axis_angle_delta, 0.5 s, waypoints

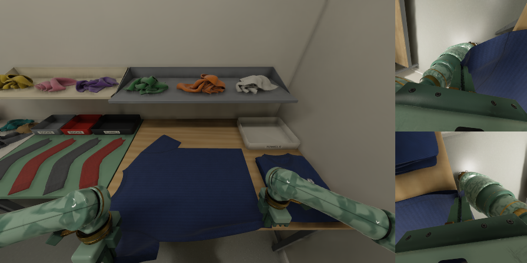R 291 -257 67, -23 0 -97, -97 0 23, 4. L 187 250 121, -32 -1 -95, 95 0 -32, 4. Base. Head 0 40. Camera 132 0 640, 77 0 -64, 0 -100 0

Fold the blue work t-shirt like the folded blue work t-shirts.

right position: 1.9 -0.2 0.5; rotation: 0.00 1.00 0.01 5.1; gripper: 0.0
left position: 6.0 -0.2 4.4; rotation: 0.00 1.00 0.00 1.5; gripper: 0.0
base: 0.0 0.0 0.0
